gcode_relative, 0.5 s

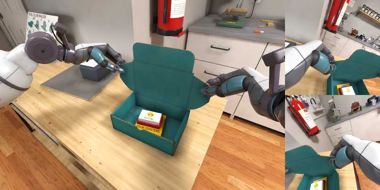R 694 -205 179, 20 79 -58, 97 -24 0, 0, tips 21 48 152, 29 66 154, 6 68 154. L 700 102 175, 18 -79 -58, -98 -22 -1, 0, tips 22 -47 152, 29 -67 153, 6 -67 154. Base. Camera 299 -211 441, 68 39 -62, 47 -88 -3

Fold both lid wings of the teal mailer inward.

T1 G91 G1 X-17.3 Y9.2 Z-1.1 A0.1 B0.3 C-24.8 S0.0
T1 M100 (middle) -0.2 -1.3 -0.5
T2 G91 G1 X-18.0 Y-9.6 Z-1.0 A-0.1 B-0.2 C25.2 S0.0
T2 M100 (middle) 0.0 1.1 -0.1
